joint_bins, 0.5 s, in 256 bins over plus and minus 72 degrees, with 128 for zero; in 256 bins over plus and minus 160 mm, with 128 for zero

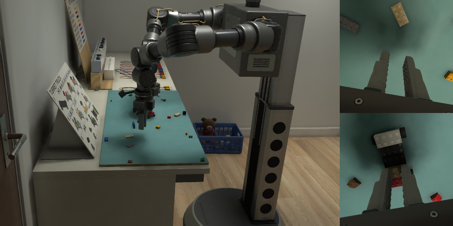R joints 91 -3 -116 85 -64 3 43, 491 -7 51, 1 0 -100, -70 -71 -1, 16. L joints 93 27 -116 95 -65 1 -44, 530 228 70, 0 0 -100, -36 -93 0, 21. Torso joints 760. Base. Camera 610 1610 668, -13 -92 -36, -99 12 4

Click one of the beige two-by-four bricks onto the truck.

131 129 130 132 126 129 131 37 128 128 128 129 128 127 129 50 128 128 128 128
